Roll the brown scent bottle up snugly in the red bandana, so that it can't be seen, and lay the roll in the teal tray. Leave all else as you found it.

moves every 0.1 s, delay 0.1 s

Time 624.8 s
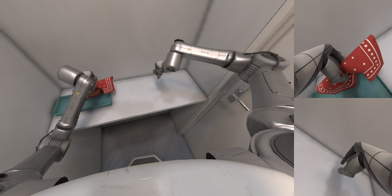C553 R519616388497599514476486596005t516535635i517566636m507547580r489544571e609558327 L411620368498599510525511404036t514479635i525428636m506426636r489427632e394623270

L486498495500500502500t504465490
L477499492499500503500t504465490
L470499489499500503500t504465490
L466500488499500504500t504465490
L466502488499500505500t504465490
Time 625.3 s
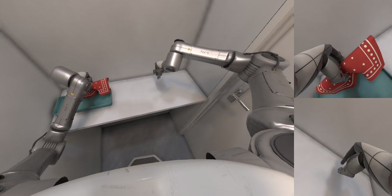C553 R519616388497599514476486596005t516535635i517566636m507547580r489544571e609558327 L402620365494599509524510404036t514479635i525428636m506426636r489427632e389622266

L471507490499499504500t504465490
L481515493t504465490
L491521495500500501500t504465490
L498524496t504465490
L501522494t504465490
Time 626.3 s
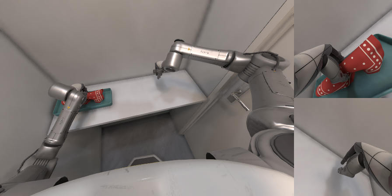C553 R519616388497599514476486596005t516535635i517566636m507547580r489544571e610558327 L390637356489599508524511404036t514479635i525428636m506426636r489427632e387627249

L504508487t504465490
L504506487t504465490
L503504490t503469492i499515495m500509497r500504499
Lt501483496i499504498m500501498r500497499
Lt500499499i500491499m500492499r500491500
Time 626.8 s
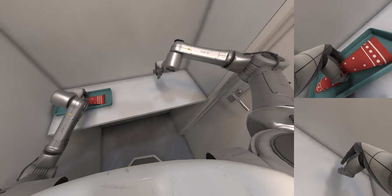C553 R519616388497599514476486596005t516535635i517566636m507547580r489544571e609558328 L392642350489599508524511404035t514479635i525428636m506426636r489426632e388629242

Lt499505500i500488500m500489500r500490500
Lt499508500i500489500m500490500r500491500
L500499499m500495500r500496500
Lt500502500i500498500m500499500
Li500501500
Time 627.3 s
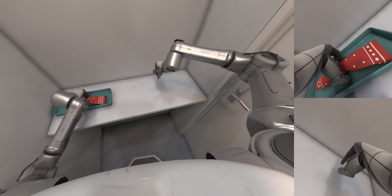C553 R519616388497599514476486596005t516535635i517566636m507547580r489544571e609558328 L392642350489599508524511403053t513484634i525414635m507414635r489414631e388629242

hold
hold
hold
hold
L500490499
L501480499
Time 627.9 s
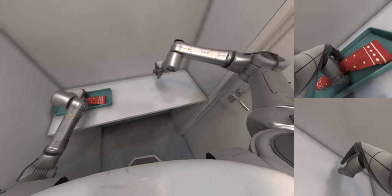C553 R519616388497599514476486596005t516535635i517566636m507547580r489544571e609558328 L392642350489599508524510403053t513484634i525415635m507414635r489414632e388629242

L501472499
L502467499
L507464497
L513465495e495491520
L521467493e499493521
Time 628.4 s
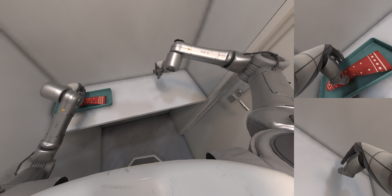C553 R519616388497599514476486596005t516535635i517566636m507547580r489544571e610558327 L394626349489599508524511404053t513484634i525415635m507414635r489414632e386626248

L528470492e504495523
L532473491
L531476491
L524481492
L517487494
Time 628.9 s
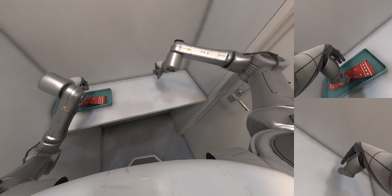C553 R519616388497599514476486596005t516535635i517566636m507547580r489544571e609558327 L408612345489599509524511404053t513484634i525415635m507414635r489414632e387624259

L509493497
hold
hold
hold
hold
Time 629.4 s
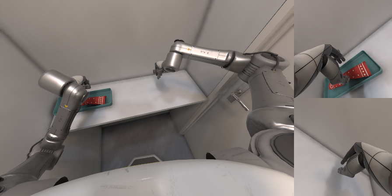C553 R519616388497599514476486596005t516535635i517566636m507547580r489544571e609558327 L411610345489599508524511404053t513484634i525415635m507414635r489414632e389623263

hold
hold
hold
hold
hold
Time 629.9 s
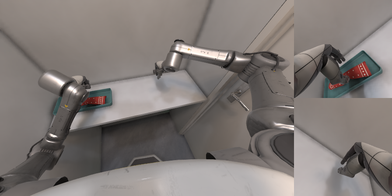C553 R519616388497599514476486596005t516535635i517566636m507547580r489544571e609558327 L411610345489599508524511403053t513484634i525415635m507414635r489414632e389623263

done
